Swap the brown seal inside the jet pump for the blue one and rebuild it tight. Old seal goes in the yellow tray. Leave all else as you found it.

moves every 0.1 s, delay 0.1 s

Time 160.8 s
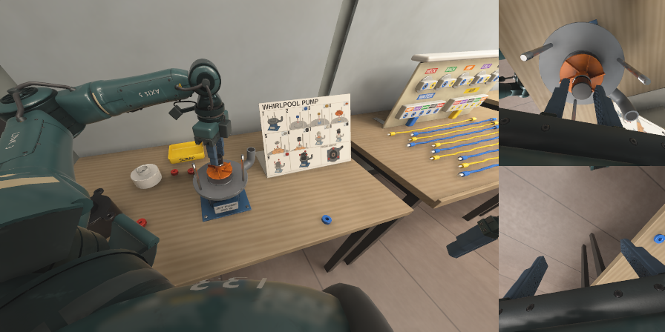C541 R605581277500600500412500547110e617498208 L477581347500600500544500590037e406538323 E529541

L500500500500559500500e501497500
L500500500500560500500
L500500500500559500500
L499501500500559500500
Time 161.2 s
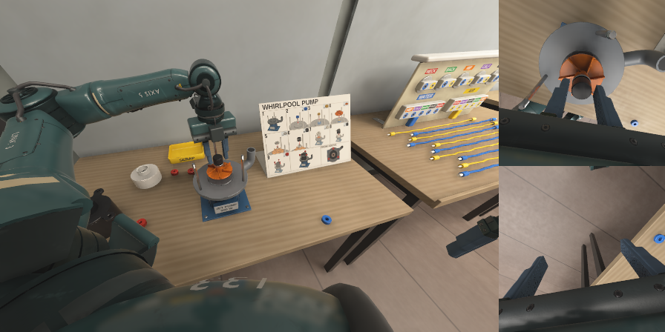C541 R605581277500600501412500547110e617498208 L477581347500600500597500522037e406538323 E529541

L500500500500560500500
L500500500500560500500
L500500500500559500500
L500500500500559500500e501498500
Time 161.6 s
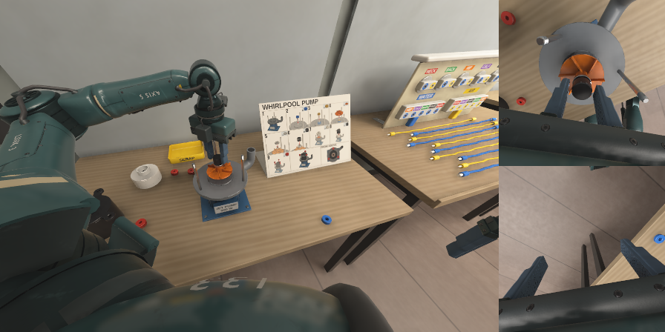C541 R605581277500600500412500547110e617498208 L476581347500600500578500438037e406539324 E529541

L500500500500560500500
L500499500500559500500
L500500500500559501500
L500500500500559501500
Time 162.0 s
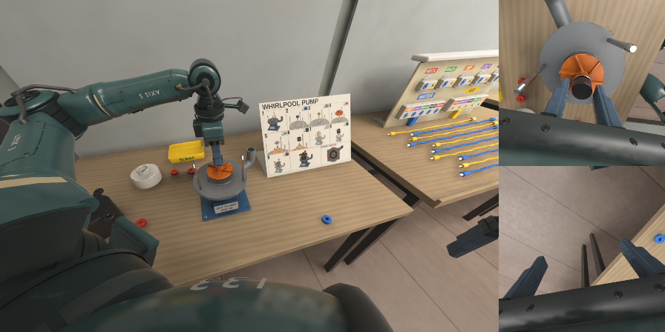C541 R605581277500600500412500547110e617498208 L476581347500600500500500400037e407539324 E529541

L500500500499559500500e500500500
L500500500499559500500
L500500500500560500500
L500500500500560500500
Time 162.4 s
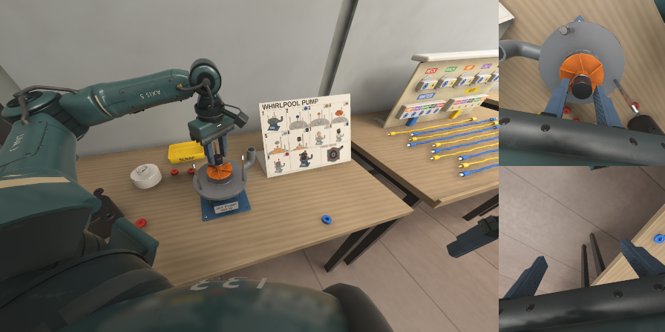C541 R605581277500600501412500547110e617498208 L477581347500600500422500438037e407539324 E529541

L500500500499558500500e500499500
L500500500499558500500
L500500500500555500477
L500500500500534500500
